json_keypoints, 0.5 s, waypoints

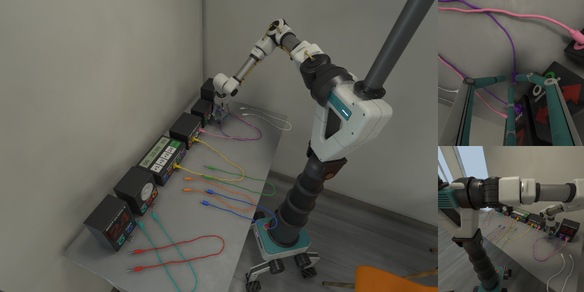R 274 -631 55, -7 -16 -98, 82 -57 4, 24, tips 0 -19 200, 16 9 199, -16 9 199. Base. Camera 576 498 1029, -18 -66 -73, -98 22 4
{"arm": {"points": [281.8, -611.3, 173.4, 255.7, -618.4, 54.4, 292.0, -643.8, 56.2], "thumb": [0.0, -18.6, 199.8], "index": [16.1, 9.3, 199.2], "middle": [-16.1, 9.1, 199.4]}, "base": [0.0, 0.0, 0.000]}

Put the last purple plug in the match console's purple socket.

{"arm": {"points": [287.3, -619.2, 151.6, 264.6, -624.8, 31.8, 308.7, -627.2, 31.7], "thumb": [0.0, -18.2, 199.0], "index": [15.9, 9.1, 199.1], "middle": [-16.1, 9.2, 199.3]}, "base": [0.0, 0.1, 0.000]}
